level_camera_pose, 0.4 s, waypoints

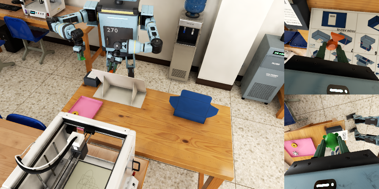R -446 960 1415, -1 100 0, 24 0 97, 39. L -189 1031 1351, -22 87 -44, 90 1 -43, 33. Base. Camera 1219, 4 69 72, 100 -6 0
R389740604499600500524500597039 L453758588478587456590501457033 B500500500

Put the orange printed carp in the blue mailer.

R389740604499600500524500597036 L453758588478587456590501457030 B518563502
